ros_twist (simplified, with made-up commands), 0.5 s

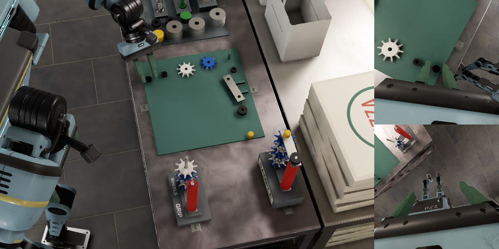R 336 -145 403, 0 0 -100, 0 -100 0, 110. L 351 371 23, 35 -41 -84, -75 -66 1, 29. Base. Camera 658 -548 1334, -10 51 -86, 98 21 0

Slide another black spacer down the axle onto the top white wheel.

right_twist: {linear: {x: 0.000, y: 0.000, z: 0.000}, angular: {x: 0.00, y: 0.00, z: 0.00}}
right_gripper: {position: 0.110}
left_twist: {linear: {x: 0.000, y: 0.000, z: -0.013}, angular: {x: 0.00, y: 0.00, z: 0.00}}
left_gripper: {position: 0.029}
cmd_vel: {linear: {x: 0.000, y: 0.000}, angular: {z: 0.000}}
